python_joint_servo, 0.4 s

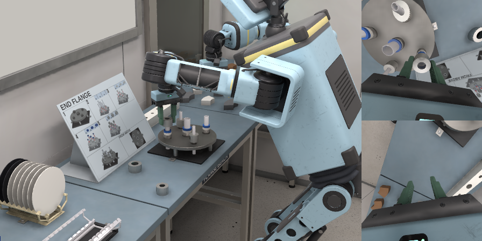R joints 122 58 -95 115 -88 87 103, 457 -274 166, 0 1 -100, 71 70 1, 44. L joints 127 18 -110 93 -81 73 37, 505 54 125, 0 0 -100, 58 81 0, 40. Torso joints 401. Base. Camera -411 1769 908, 42 -83 -37, -90 -45 -1
right.servo_j([2.122, 1.013, -1.657, 2.016, -1.539, 1.526, 1.796])
right.gripper.move(0.044)
left.servo_j([2.222, 0.307, -1.917, 1.621, -1.410, 1.275, 0.637])
left.gripper.move(0.040)
torso.move(0.401)
base.move(0.000, 0.000, 0.000)

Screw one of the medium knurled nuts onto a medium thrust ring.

left.servo_j([2.192, 0.304, -1.934, 1.617, -1.439, 1.249, 0.644])
left.gripper.move(0.030)
